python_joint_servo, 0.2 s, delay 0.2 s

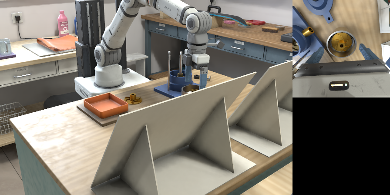R joints -6 35 71 0 75 -71, 681 63 111, 0 -1 -100, 97 -23 0, 110. Torso joints 398. Camera 1540 -668 532, -79 48 -39, 52 85 0
arm.servo_j([-0.102, 0.604, 1.235, -0.005, 1.306, -1.231])
arm.gripper.move(0.110)
torso.move(0.398)

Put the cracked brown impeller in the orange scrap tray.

arm.servo_j([-0.109, 0.568, 1.233, -0.005, 1.344, -1.162])
arm.gripper.move(0.072)
